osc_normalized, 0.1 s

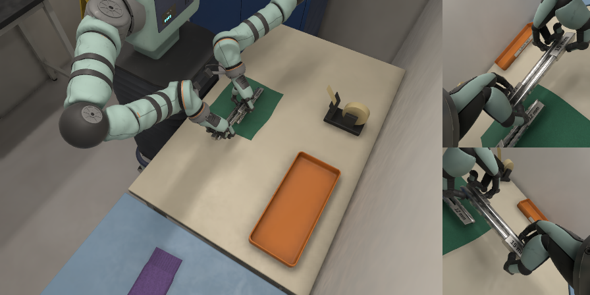R 362 -194 64, -2 8 -100, 99 17 0, 15, tips 14 20 90, 14 58 91, 5 38 53. L 364 -66 63, -2 -9 -100, -98 22 0, 16, tips 14 -21 90, 14 -60 92, 5 -38 53. Base. Camera 659 -655 883, -28 44 -85, 85 53 -1

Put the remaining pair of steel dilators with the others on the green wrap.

[-0.005, 0.111, -0.001, 0.000, 0.000, 0.000, 0.99, 0.000, 0.000, 0.000, 0.000, 0.000, 0.000, 0.000, 0.000, 0.000, -0.001, 0.114, 0.003, 0.000, 0.000, 0.000, 0.98, 0.000, 0.000, 0.000, 0.000, 0.000, 0.000, 0.000, 0.000, 0.000, 0.000, 0.000, 0.000]
